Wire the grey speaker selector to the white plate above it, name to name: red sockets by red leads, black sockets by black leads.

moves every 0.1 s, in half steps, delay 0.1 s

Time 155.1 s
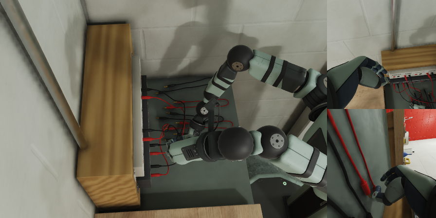C560 R519837395447585494505496400009t515524590i515555591m505537562r492534556e565735434 L508695339492580560590479539008t513471605i518450605m503450605r490449602e601682303

R483500498
hold
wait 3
R502498499
R501498502
hold
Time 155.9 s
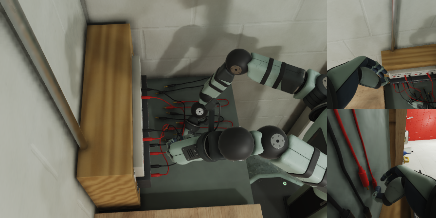C560 R514838395444582493506495400009t515524590i515555591m505537562r492534556e565738434 L508695339492580560590479539008t513471605i518450605m503450605r490449602e601682303

hold
hold
R503508497
R503516497498498499500
R503518497
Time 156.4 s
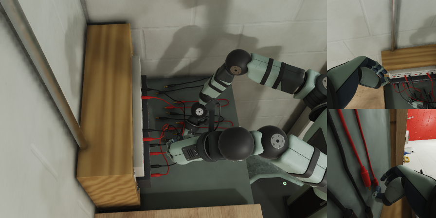C560 R514839395444583493506495400009t515524590i515555591m505537562r492534556e565738434 L508695339492580560590479539008t513471605i518450605m503450605r490449602e601682303

R501516498500498500500t500502500i500499500
R501508498t500505500i500496500
R503504497
Rt501503501i501496501
Ri500496501
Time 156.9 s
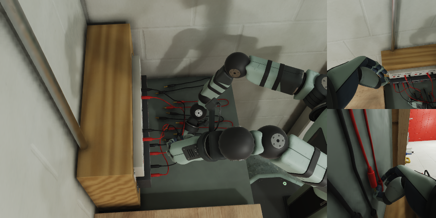C560 R514842395444583491507494400004t513528590i515552591m505537562r492534556e564742434 L508695339492580560590479539008t513471605i518450605m503450605r490449602e601682303

Ri500495500
Rt501496500i500497500
R502506501t501500499i501497498r500500499
Rt501505497i501494496m500500497r500500497
Rt502509496i502492495
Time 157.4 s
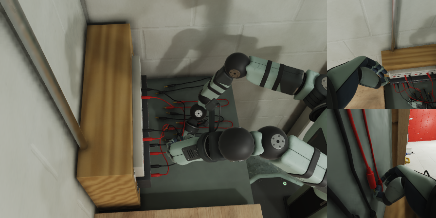C560 R514842395444583491507494400003t514527590i515549591m505537562r492534555e564742434 L508695339492580560590479539008t513471605i518450605m503450605r490449602e601682303

Ri501493497
R504500501t502510496i502491496m500500497r500500498
R510484499t502512495i502489495r500500498
R522466496502502499500i502489494m500500497r500500498
R547458492502512491500t502509496i500491495m500500497r500500498e510442508
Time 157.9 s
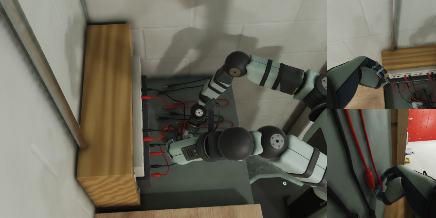C560 R515840395445583492507494400001t514529589i518548591m505537557r492534551e564741434 L508695339492580560590479539008t513471605i518450605m503450605r490449602e601682303

R575462488504522482500t502504498i498494497r500500498e514434507
R590464486505526478500t502505498m500500498r500500498
R587460485505528478500t502507497i501493496m500501498r500501498
R559444482504530482500t501509496i501491496
R531426477501534489500t501511495i502490495
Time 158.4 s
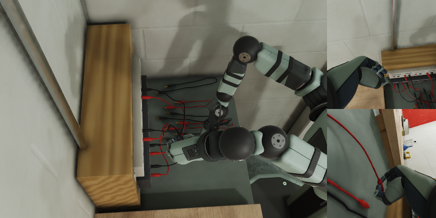C560 R535829392459591505484498401002t515528590i516548591m505537554r492534548e569722435 L508695339492580560590479539008t513471605i518450605m503450605r490449602e601682303

R514418474500536492500t501512494i502489494r500501499
R506416476500534492500t502513493i503488492
R499414482500532494500t502510495i500490494m500500499
R490420494499528496500t502506498i498493496r500501499
R476446525503506505500t502505498i500495497
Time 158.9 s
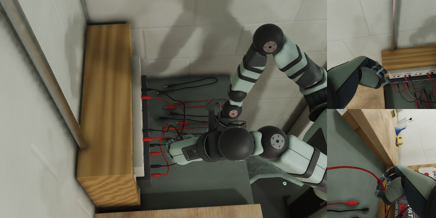C560 R537806387468593517453500412001t514529590i516548592m505538553r492536547e579698425 L508695339492580560590479539008t513471605i518450605m503450605r490449602e601682303

R461474556508482514500
R453490573507470519500
R452496575507468519500i501494496
R451496571507470519500t501507497i501492496
R444494561505470519500t502509496i502491495
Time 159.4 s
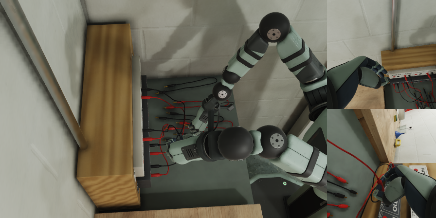C560 R524801404453587515471500404002t515529590i515548592m505538552r492536546e585697435 L508695340492580560590479539008t513471605i518450605m503450605r490449602e601682303

R425496537504468514500t501510495i502490494
R406500513501468504500t501511494i502489493
R401504493500470500500t501510495i502490494
R410508480500472500500t501511494i501489493
R441516464501482502500t503512494i500488492
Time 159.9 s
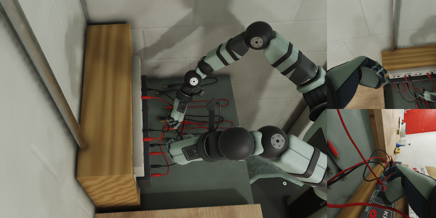C560 R501801409445583500500501400001t514529589i518548591m505538552r492536546e577711439 L508695339492580560590479539008t513471605i518450605m503450605r490449602e601682303

R477524452t503513494i500487492
R496520455t502511495i499489493
R503514466t501507497i501492496
R503508481t501505498i500493497
hold
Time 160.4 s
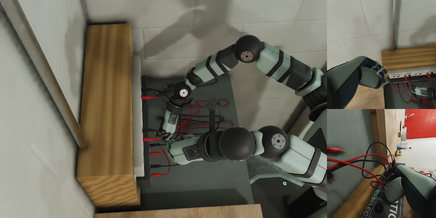C560 R495807399444583498506501400001t513529590i517548592m505538552r492536546e569719433 L508695339492579560590479539008t513471605i518450605m503450605r490449602e601682303

Rt502506498
hold
hold
hold
hold
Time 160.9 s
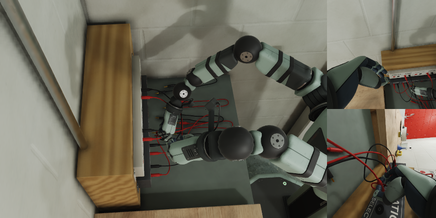C560 R495807399444583498505501400002t514528590i515548592m505538552r492536546e569720433 L508695339492580560590479539008t513471605i518450605m503450605r490449602e601682303

hold
hold
hold
hold
hold
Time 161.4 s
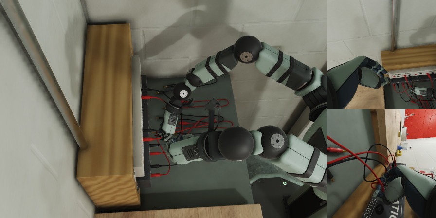C560 R495807399444583498505501400002t514528590i515547592m505538552r492536546e569720433 L508695339492580560590479539008t513471605i518450605m503450605r490449602e601682303

hold
hold
R499500496
R495502495
R493502496
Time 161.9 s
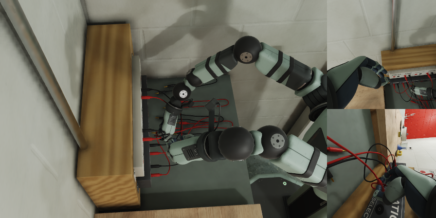C560 R494807399444583498505501400002t514528590i515547592m505538552r492536546e569720433 L508695339492580560590479539008t513471605i518450605m503450605r490449602e601682303

R491500496
R491498498
R493498498
hold
hold
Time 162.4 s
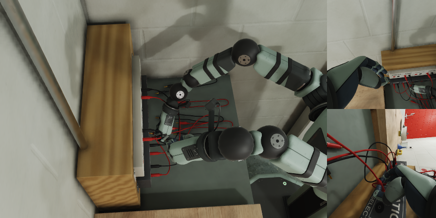C560 R491808399444583498505501400002t514528590i515547592m505538552r492536546e567722432 L508695339492580560590479539008t513471605i518450605m503450605r490449602e601682303

hold
hold
hold
R499490498
R495486497
R491488496500500500500
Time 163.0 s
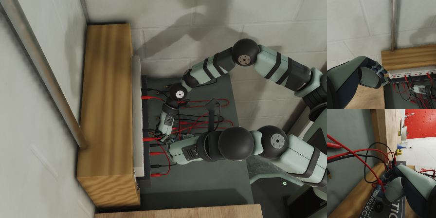C560 R491807399444583498505501400002t514528590i515548592m505538552r492536546e567722432 L508695339492580560590479539008t513471605i518450605m503450605r490449602e601682303

R489494497t501509497i502492496
R487496497t501510496i502491495
R489498499t501511495i502489494
Rt500512494i501488493
R499496498t501513494
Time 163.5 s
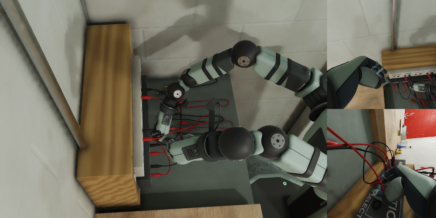C560 R489806398445583497506501400002t516528590i516548592m505538552r492536546e567724431 L508695339492580560590479539008t513471605i518450605m503450605r490449602e601682303

Rt500509496i501492495m500500502r500499502
Rt499501499i499501498m500499505r500497505
Rt499495500i499507499m500498507r500499505
Rt499494501i499508500m500499507r500498506
Rt499494501i499507501m500500505r500500505
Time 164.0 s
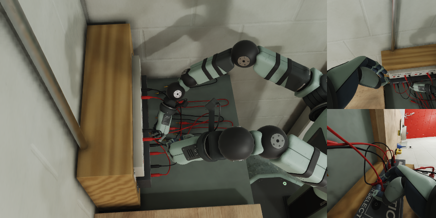C560 R489806398444583498505501400005t515526590i515552591m505536558r492534551e567723431 L508695339492580560590479539008t513471605i518450605m503450605r490449602e601682303

Rt499498500i499503500m500501503
hold
Rt500501500
hold
R506498498i500499500
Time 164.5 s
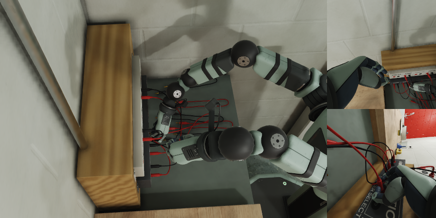C560 R489806398444583498505501400010t514523591i514556591m505537562r492534555e567723431 L508695339492580560590479539008t513471605i518450605m503450605r490449602e601682303

R510498499
R517498502t500501500
R525496502t500501499i500499500
R529496501t501506498i501495498m500500499r500500499
R520496499t500500499i500499500m500500501r500499500
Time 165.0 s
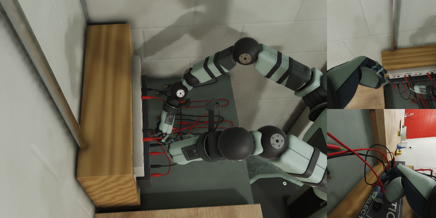C560 R493806399444583498505501400009t514524590i515555591m505537562r492534555e568721432 L508695339492580560590479539008t513471605i518450605m503450605r490449602e601682303

Rt501505498i501495498m500500499r500500499
Rt500498501i500501501m500500501r500500501
Rt500501500i500498500m499500500r499500500
Rt499497502i499502502m500500501r500500501
hold
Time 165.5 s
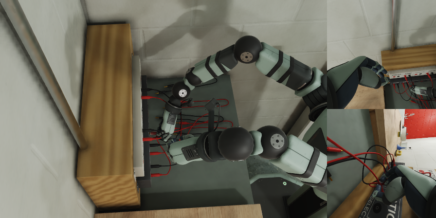C560 R494806399444583498505501400005t515527590i515552591m505536562r491534555e569719432 L508695339492580560590479539008t513471605i518450605m503450605r490449602e601682303

hold
Ri500501500
Rt500502500i500499500
Rt501505500i501495500
R503498495
Rt500504500i501495500
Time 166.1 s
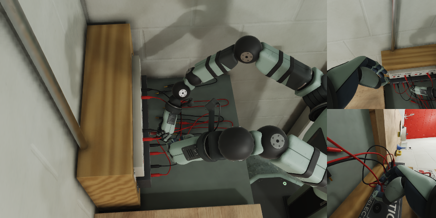C560 R494806399444583498505501400003t515528591i515551592m505536562r492534556e569719432 L508695339492580560590479539008t513471605i518450605m503450605r490449602e601682303

Ri501495500
Rt499502500i500495500
Rt500503499i500495499
Rt500502498i500497498
Rt502512493i503488492m500500498r500500498
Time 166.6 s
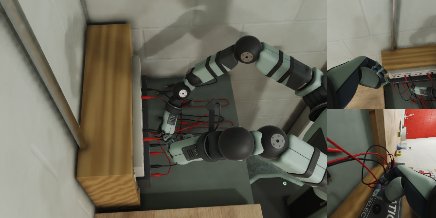C560 R494806399444583498505501400000t514530591i516545593m505536562r492534556e569719432 L508695339492580560590479539008t513471605i518450605m503450605r490449602e601682303

Rt504521485i505481484m500500497
Rt504525482i506478480r500500497
Rm500500497
R501498498r500500498
R498498499t504525481i506477480m500500497r500500498
R496496499i506477479r500500498
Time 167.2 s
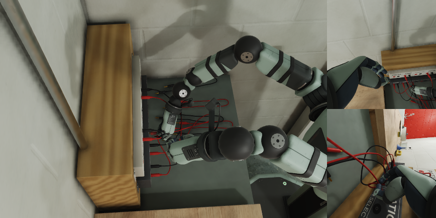C560 R494806399444583498505501400000t514531591i516545593m506537558r492534552e569719432 L508695339492580560590479539008t513471605i518450605m503450605r490449602e601682303

R489496499
R481496497m500500497r500500498
R474496497
R472496497
R477498498t502526479i505478481m500501498r500501498
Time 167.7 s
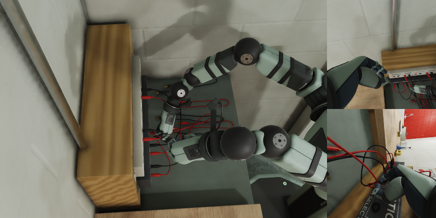C560 R492805398445583497506500400000t518530592i516544591m506537554r492534549e568721431 L509695339492580560590480539008t513471605i518450605m503450605r490449602e601682303

hold
Ri505479484
hold
Rr500501499
hold
